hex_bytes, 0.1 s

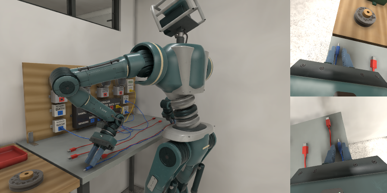R 223 362 1332, 37 74 55, 83 0 -56, 22. L -212 361 692, -40 71 -59, -83 0 56, 22. Base. Camera 1188, 0 13 99, 100 -2 0

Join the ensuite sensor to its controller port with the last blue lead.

7D9801823800800800CDB7E580081D800800800CCB800800800
